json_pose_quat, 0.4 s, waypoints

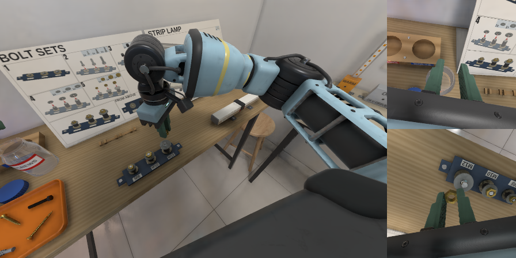R 504 -34 881, 0 0 -100, -79 61 0, 19. L 559 338 975, 74 12 -66, 17 -99 1, 25. Base. Head -20 48. Camera 225 -27 1184, 63 -23 -74, -34 -94 0
{"right": {"position": [0.504, -0.034, 0.881], "rotation": [0.001, -0.440, 0.898, -0.002], "gripper": 0.019}, "left": {"position": [0.559, 0.338, 0.975], "rotation": [0.033, -0.908, -0.079, -0.409], "gripper": 0.025}, "base": [0.000, 0.000, 0.000], "head": [-0.349, 0.839]}

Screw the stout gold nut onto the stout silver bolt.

{"right": {"position": [0.482, -0.024, 0.875], "rotation": [0.002, -0.552, 0.834, -0.002], "gripper": 0.016}, "left": {"position": [0.560, 0.338, 0.975]}}
